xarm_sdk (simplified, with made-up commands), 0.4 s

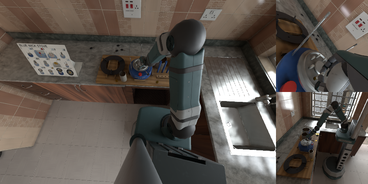R 542 256 146, 9 -3 -100, 85 52 6, 0, tips 17 35 106, 19 54 108, 6 44 68. Base. Head 12 67. Camera -3 185 831, 38 8 -92, 20 -98 0
arm.set_servo_cartesian([542.3, 256.3, 146.2, 176.6, 3.8, 121.2])
arm.set_gripper_position(0)
arm.move_thumb(17.3, 35.1, 105.8)
arm.move_index(18.8, 54.3, 107.6)
arm.move_middle(6.4, 44.0, 68.4)
base.move(0.0, 0.0, 0.0)
head.move(11.7, 67.1)

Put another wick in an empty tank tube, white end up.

arm.set_servo_cartesian([542.2, 256.4, 133.7, 176.5, 4.0, 121.1])
arm.move_thumb(17.5, 37.3, 104.9)
arm.move_index(18.7, 52.1, 106.5)
arm.move_middle(6.3, 44.1, 68.6)
base.move(0.1, 0.0, 0.0)
